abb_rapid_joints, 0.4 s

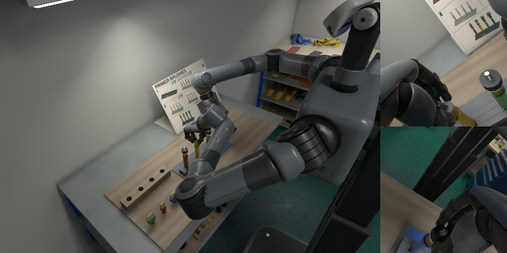R joints 69 43 -67 89 114 -100 -107, 492 -90 155, 1 -1 -100, -98 21 -1, 20, tips 16 28 123, 25 65 125, 6 62 123, -13 40 65. L joints 45 53 -66 126 25 -79 79, 515 65 148, 0 -1 -100, -100 8 0, 15, tips 17 -31 123, 25 -64 125, 6 -61 124, -13 -40 65. Torso joints 749. Camera 38 711 875, 48 -61 -63, -81 -58 -6
T_ROB_R: MoveAbsJ [69.4,42.7,-67.3,88.6,114.5,-100.1,-107.3], vmax, fine, tool0;
T_ROB_R: g_MoveTo 19.9;
T_ROB_R: Set_thumb [16.3,27.6,123.1];
T_ROB_R: Set_index [25.2,65.4,124.7];
T_ROB_R: Set_middle [5.6,62.5,123.2];
T_ROB_R: Set_ring [-13.1,40.0,65.0];
T_ROB_L: MoveAbsJ [45.3,52.8,-66.5,126.0,25.1,-79.2,78.6], vmax, fine, tool0;
T_ROB_L: g_MoveTo 15.2;
T_ROB_L: Set_thumb [16.6,-30.9,123.0];
T_ROB_L: Set_index [25.0,-63.9,124.6];
T_ROB_L: Set_middle [5.6,-61.4,123.5];
T_ROB_L: Set_ring [-13.1,-40.4,65.3];
Set_torso [749.5];

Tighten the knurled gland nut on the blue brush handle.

T_ROB_R: MoveAbsJ [60.5,58.0,-62.3,104.1,112.9,-71.1,-67.1], vmax, fine, tool0;
T_ROB_R: g_MoveTo 3.6;
T_ROB_R: Set_thumb [18.1,39.3,120.3];
T_ROB_R: Set_index [24.2,57.1,122.8];
T_ROB_R: Set_middle [5.6,59.2,122.2];
T_ROB_R: Set_ring [-13.2,40.0,60.9];
T_ROB_L: MoveAbsJ [49.4,63.8,-67.4,125.4,46.9,-50.0,37.8], vmax, fine, tool0;
T_ROB_L: g_MoveTo 0.2;
T_ROB_L: Set_thumb [18.3,-42.0,119.6];
T_ROB_L: Set_index [24.1,-57.1,122.6];
T_ROB_L: Set_middle [5.6,-55.9,122.2];
T_ROB_L: Set_ring [-13.2,-40.4,61.2];
